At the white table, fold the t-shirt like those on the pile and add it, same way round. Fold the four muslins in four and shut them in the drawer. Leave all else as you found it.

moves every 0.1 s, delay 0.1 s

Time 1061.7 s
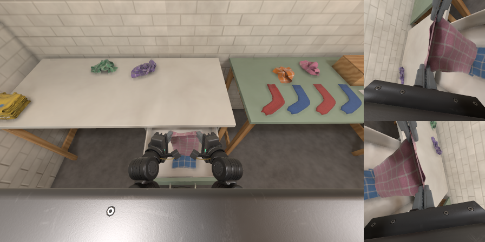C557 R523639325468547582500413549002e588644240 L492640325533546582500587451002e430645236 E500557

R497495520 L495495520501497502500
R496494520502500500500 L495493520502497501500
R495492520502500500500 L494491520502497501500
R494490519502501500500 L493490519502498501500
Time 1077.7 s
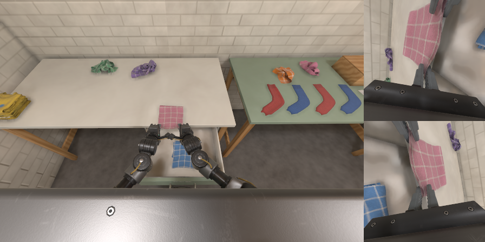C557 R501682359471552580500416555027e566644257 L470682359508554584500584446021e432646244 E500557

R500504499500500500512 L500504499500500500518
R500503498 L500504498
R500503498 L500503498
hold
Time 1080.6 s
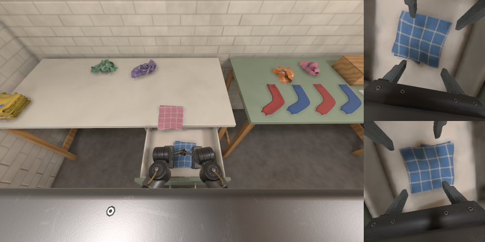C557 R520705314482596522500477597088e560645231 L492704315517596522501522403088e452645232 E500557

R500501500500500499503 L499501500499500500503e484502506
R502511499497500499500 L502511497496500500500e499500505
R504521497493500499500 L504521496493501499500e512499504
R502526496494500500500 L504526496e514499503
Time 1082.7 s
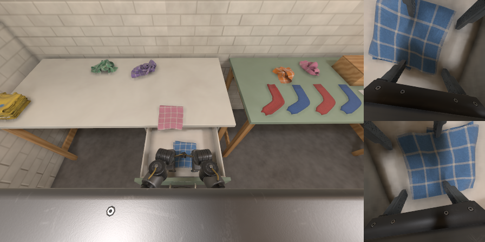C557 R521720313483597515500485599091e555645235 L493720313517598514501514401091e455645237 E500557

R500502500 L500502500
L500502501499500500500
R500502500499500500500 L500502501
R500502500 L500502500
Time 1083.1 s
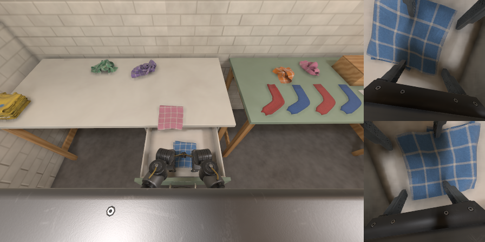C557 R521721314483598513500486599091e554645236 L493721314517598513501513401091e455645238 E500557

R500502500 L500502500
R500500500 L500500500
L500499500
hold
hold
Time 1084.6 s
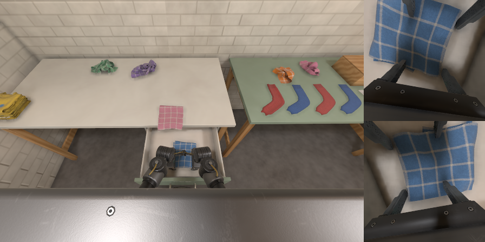C557 R521721317483598513500487599091e554645239 L493721317517598512500512401091e456645241 E500557

R500500506 L500500507
R499500506 L500500506
R499501506499500500500e503500508 L500500506
R500501507e505501509 L500500506
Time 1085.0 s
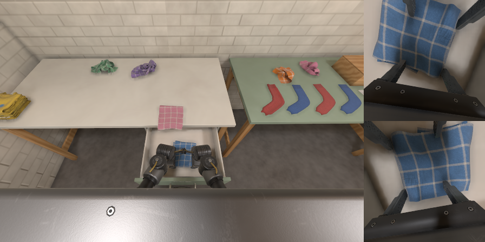C557 R521721319483598512501488599091e554645242 L493721319517598512500512401091e457645244 E500557

R501500507e503500507 L500500507e497500508
R501500507500500500497 L500500506e496500509
R500500506500500500496 L499501506e497500507
R499500505500500500508 L500500505
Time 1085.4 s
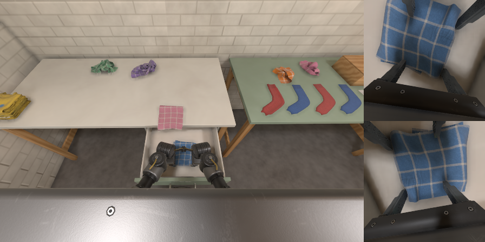C557 R521721322483598511500488599089e554645244 L493721321517598512500512401091e456645246 E500557

R500500504500500500503 L500500504
R500500503 L500501503
hold
L500500501
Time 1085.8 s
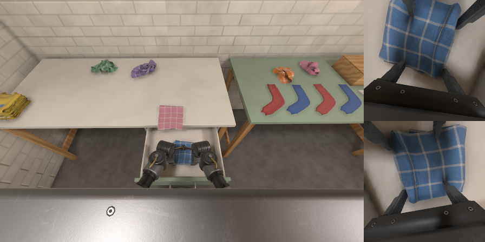C557 R521721323483598512500488599090e554644246 L493721323517598512500512401091e456644248 E500557

hold
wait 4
R501499498503500501490 L500500497502500500489
R501499496505499501490 L500499495504500500477
R501499494505499500490 L500499493504500500500
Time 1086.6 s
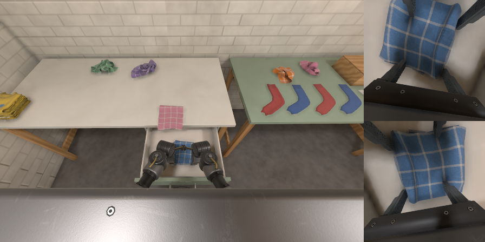C557 R521721323482598513501487599089e554645245 L493721323517598513500513401091e455644247 E500557

R500499493505500500476 L500499493505500500474
R500500493505500500500 L500500493505500500500
R500500492505500500479 L500500493505500500488
R500500493504500500500 L500500493504500499500
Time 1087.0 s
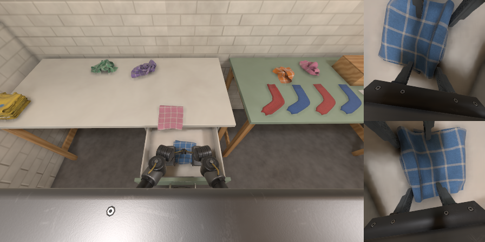C557 R521721320482596521500479598049e557645238 L493721320517596520500520402049e451645241 E500557

R500501493503500500490 L500500493503500499489
R499501494 L500501494
R500501495500500500491 L500502494500500500491
R500501495500500500500 L500502495
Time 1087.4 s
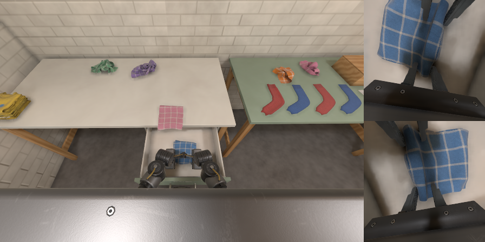C557 R521721318482595524500475597034e558645236 L493721317518596523500524403033e450646238 E500557

R500502495500500500490 L500501496500500500490
R500501495500500500490 L500501496500500500490
R500501496500500500493 L500500496500500500494
R500500497 L500500496
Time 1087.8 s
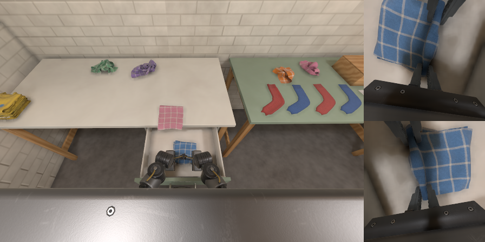C557 R521722315482595524500475597013e559645233 L493722315518596523500524403009e450645236 E500557

R500501497 L500501496500500500497
R500500496 L500501497
R500500496500500500494 L500501497
R500500497 L500501496
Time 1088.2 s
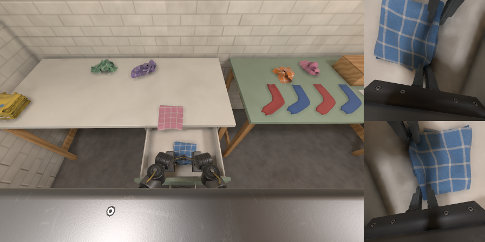C557 R521722314482595524500475597012e559645232 L493722314518595524500524403007e449646235 E500557

R501500498
hold
hold
R500500500
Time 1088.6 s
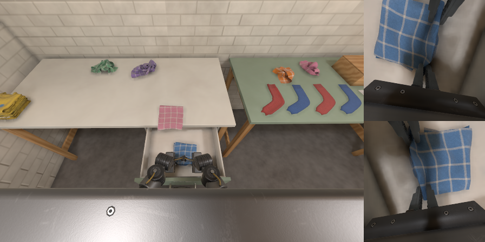C557 R521722313482595524500475597012e560645232 L493722313518595524500524403007e449645234 E500557

L500500499
hold
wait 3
R500498500 L500499501501500501500
R500496501501500500500 L500497501
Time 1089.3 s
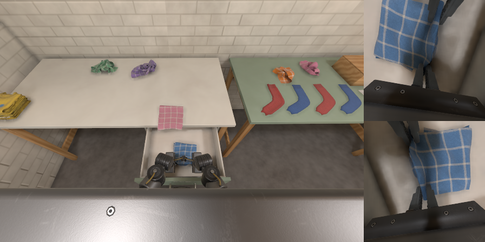C557 R521721313482595524500475597012e560645231 L493721313518596524500524403007e449646234 E500557

R500494501502500499500 L500494502502500500500
R500492502503500499500 L500492502503500500500
R499490502503500500500 L500491502504500500500
R499490503503500500500 L500490503504500501500
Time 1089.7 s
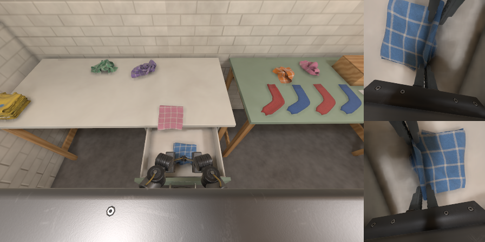C557 R521719314483595527500472596012e561645231 L493719314517595527500527404004e448646234 E500557

R500490503504500500500 L500490504504500500500
R500490504504500500500 L500490505504500500500
R500490505504500500500 L500490504504500500500
R500490505504500500500 L500490505504500500500
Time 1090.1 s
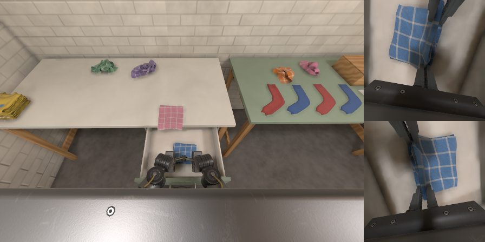C557 R521714315483593532500467595012e563645230 L493715315517593532500533406004e445646233 E500557

R500491505504500500500 L500491505504500500500
R500492505504500500500 L500492506503500500500
R500494505 L500493505503500500500
R500495504502500500500 L500495504
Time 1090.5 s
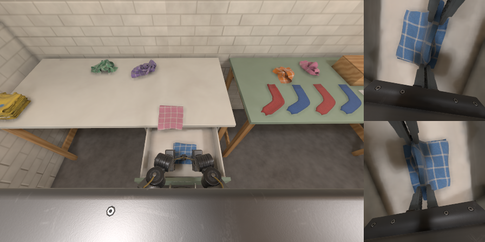C557 R521711317483591537500462592012e565645229 L493711318517591538500538408004e443646233 E500557

L500498502501500500500
L499499501
hold
hold
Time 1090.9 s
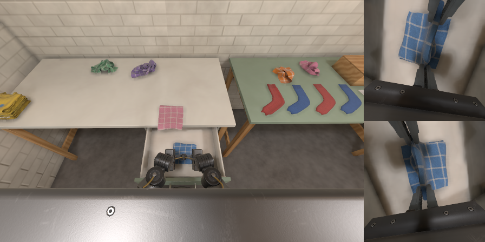C557 R521710318483591538500461592012e565645229 L493710318517591538500539408004e442646233 E500557

hold
R500496502501500500500 L500496502502500500500
R500492505503500500500 L500492505503500500500
R501488508504500500500 L500487508504500500500
R500485509505500500500e502500499 L501484509505500500500e498500501
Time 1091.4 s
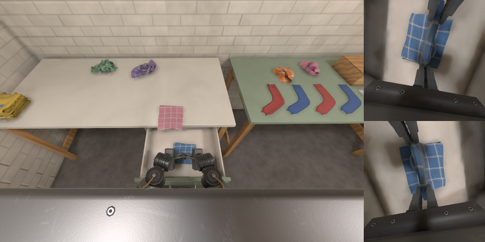C557 R521708319483590541500459591012e566645230 L493708319517590541500541409004e441646234 E500557

R500481510507500500500 L501481509507500499500
R500480510507499500500 L500480509507500499500
R501480509507499501500 L500480509507500500500
R501479508507500501500 L500479508507500500500
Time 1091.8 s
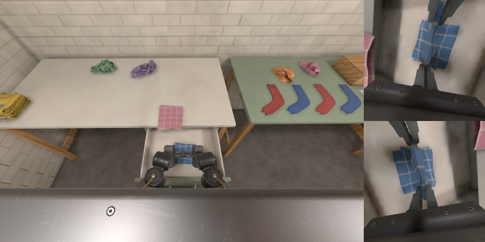C557 R521699324482585550500450586011e568646230 L493699324518585550500551414004e439646235 E500557

R500479506508500500500 L500479506507500499500
R500479504508500500500 L500478504507500499500
R500479501507499501500 L500478501508501499500
R500478500507499501500 L500478500508501499500
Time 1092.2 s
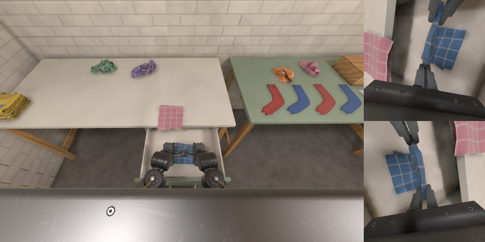C557 R521691326481580557500441581011e571645229 L493691325519580557500558419004e437646235 E500557

R500478500508499501500 L499478500508501499500
R500478500508499501500e503498490 L500478500508501499500
R500477500508499501500 L500478499508501499500
R500477499508499501500 L500477499508501499500
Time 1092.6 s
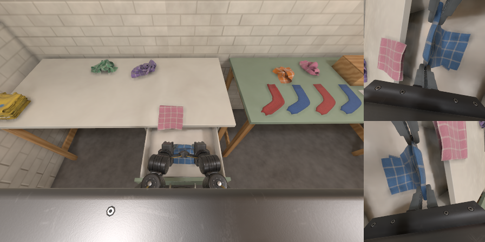C557 R521681325478572566499432573011e573645225 L493681325521571567500568427004e433646232 E500557

R500478499508499501500 L500478500508501499500
R500478499508499501500 L500478500508501499500
R500478499507499502500 L500478499507501498500
R500479498506498502500 L500479497506502498500
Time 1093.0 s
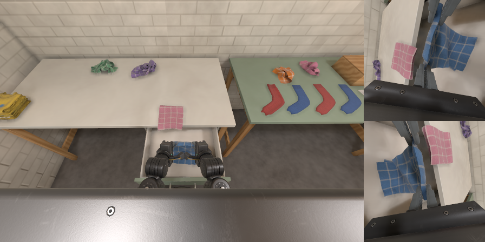C557 R521673325476564573500425566011e574644222 L493672325523564573500575434004e432645230 E500557

R500479496505498502500 L500480495505502498500
R500480494505498501500 L500480494505502499500
R500480491504498501500 L500480492504502499500
R500481490504498502500 L500480490504502498500
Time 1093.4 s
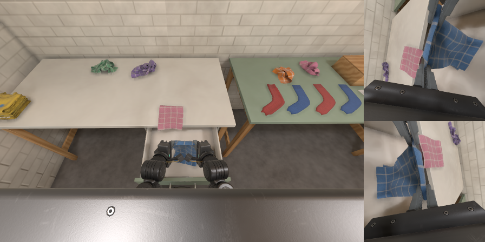C557 R521663322472558577500420560011e577643218 L493663322527558577500580440004e430645226 E500557

R500481489504497502500 L500480488504502498500
R500481489504497502500 L500481488504502498500
R500481488504498502500 L500482488504502499500
R500481488504498502500 L500482489504503499500
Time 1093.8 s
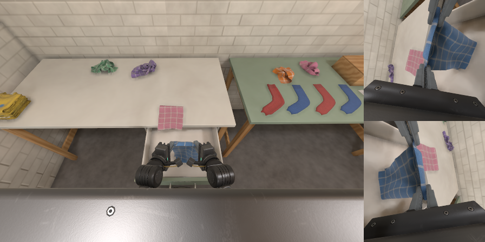C557 R521656318468553578500417556011e580642215 L493656318531553579500583444004e429644222 E500557

R500482488503498501500 L500482488503503498500
R500483488502498501500 L500482488502502498500
R500484488501498501500 L500484488502502498500
R500486489501498501500 L500486489
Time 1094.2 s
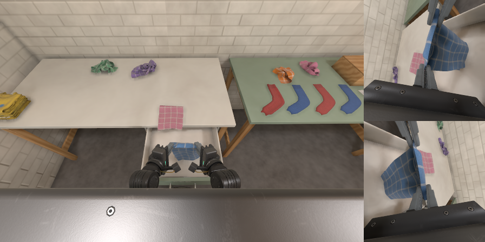C557 R521648313465550579500415553011e581641210 L493648313535550580500585447004e428643217 E500557

R500489491502498501500 L500489491501501499500
R500492493 L500491493501501499500
R500496496
R500498499
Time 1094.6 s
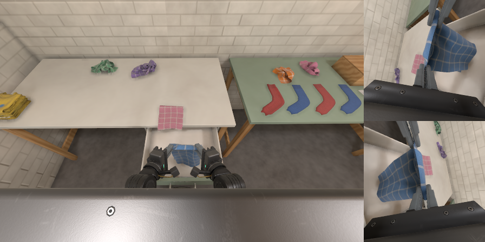C557 R521644310463548579500414552011e581639205 L493644310537548580500586449004e428642213 E500557

hold
L500500500
hold
hold
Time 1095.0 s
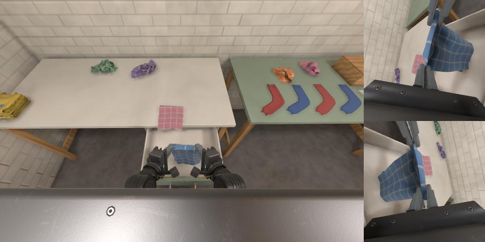C557 R521644310463548579500414552011e581639205 L493644310537548580500586449004e429642213 E500557

hold
hold
hold
hold
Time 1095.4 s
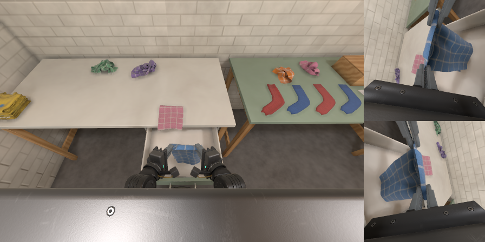C557 R521644310463548579500414552011e581639205 L493644310537548580500586449004e429642213 E500557

hold
hold
hold
hold
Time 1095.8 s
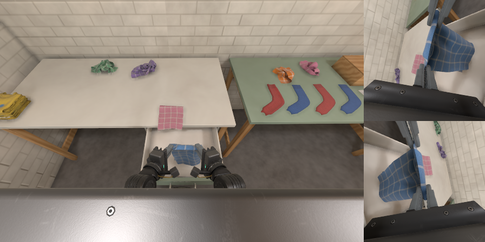C557 R521644310463548579500414552011e581639205 L493644310537548580500586449004e429642213 E500557

hold
hold
hold
R500504500 L500502500
R500508500 L500504500
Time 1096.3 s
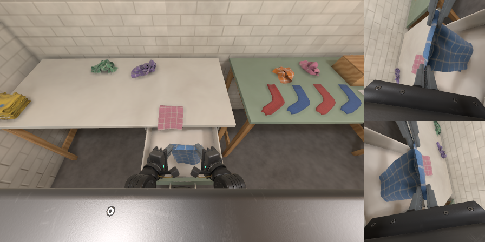C557 R521645310463548579500414552011e581639205 L493644310537548580500586449004e428642213 E500557

R500511501499500500500 L500506501499500501500
R501513502499501500500 L499508502498499501500
R501515503499501500500 L499510503
R501515504499501499500 L499511505499499501500
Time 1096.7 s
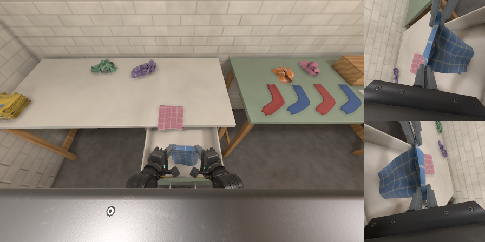C557 R521649310463549579500415552011e584639206 L493647310536549579500585447004e428642213 E500557

R500513508499501499500 L500511508499499501500
R500512511498501499500 L500512512
R500511513498501499500 L500512514498499501500
R500511514498502499500 L499511515498499501500
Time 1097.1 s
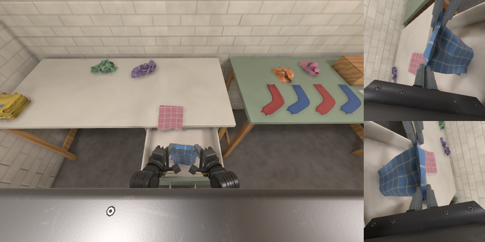C557 R521655314465551579500416554011e585640210 L493652314535551579500584446004e427642217 E500557

R500511513498502499500 L500511514498498501500
R500510513498502499500 L500510513498498501500
R501509513498502498500 L500510513498498501500
R501509513498502498500 L500510514498498502500
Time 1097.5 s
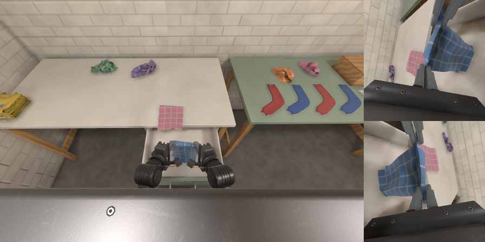C557 R521660320469554578500418557011e582642217 L493657321531554578500582443004e428644225 E500557

R500510513498502499500 L500510514498498502500
R500510514498502499500 L500510514498498502500
R500510513498502498500 L500511513498498501500
R500510513498502498500 L500511513498498501500
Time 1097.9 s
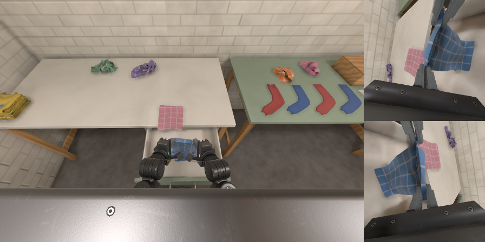C557 R521664326472557577500419559011e579644221 L493662326528557578500581441004e430645229 E500557

R500511513498502498500 L499511513497498501500
R500511513497502499500 L500511513497498501500
R500511512497502499500 L500511513497498502500
R500512512497502499500 L500512512
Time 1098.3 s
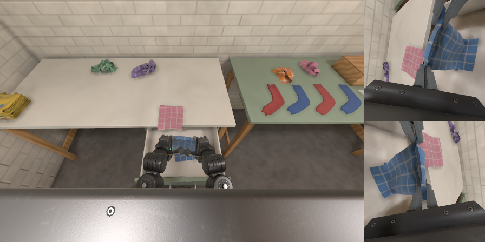C557 R521668331475560576500421562011e576645226 L493666332524560576500578438004e433646234 E500557

R500512512497501499500 L500513512497499501500
R500512512497501499500 L499513512497499501500
R500513512498501499500 L500512512497499501500
R500513512498501498500 L501512512497499501500
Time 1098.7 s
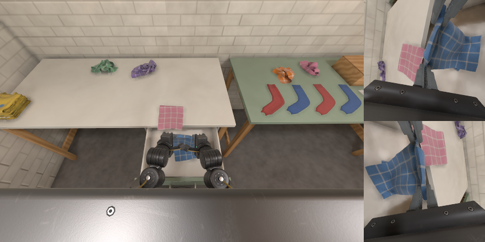C557 R521673336477563574500424565011e575646231 L493671336522563574500576435004e433646238 E500557

R500512511497501498500 L500512511497498501500
R500512512497502499500 L500513511498498501500
R500513511497502499500 L500513511498499501500
R500513511497501499500 L500513511497500501500
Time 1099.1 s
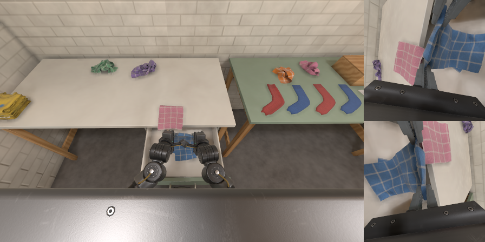C557 R521679341481566572500426568011e572646237 L493677342519566572500574432004e436646244 E500557

R500513511 L500512511497499501500
R500513512498500500500 L500512511498499501500
R501512512498500500500 L500513511498500500500
R500513511497500500500 L499513511497500500500
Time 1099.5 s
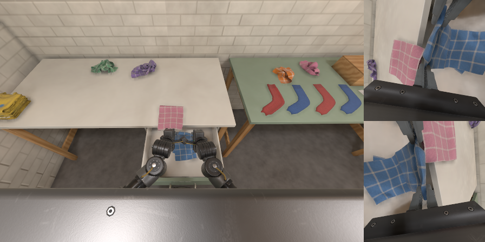C557 R521685346481569570500429570011e570646242 L493683347518569570500571430004e437646248 E500557

R499513510497500499500 L499513510
R500514510498501499500 L500514509498500501500
R501514509498501500500 L500514508498500501500
R501514508498500500500 L501513507498500500500
